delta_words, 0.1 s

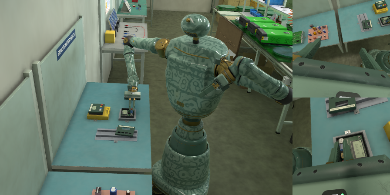R -53 970 1645, -1 69 -72, -100 0 1, 11. L 287 574 1147, -74 67 2, 29 30 91, 110. Base. Camera 1774, 2 47 88, 100 -5 0

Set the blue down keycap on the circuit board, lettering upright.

R down 1 close 3 L right 0 B500500500
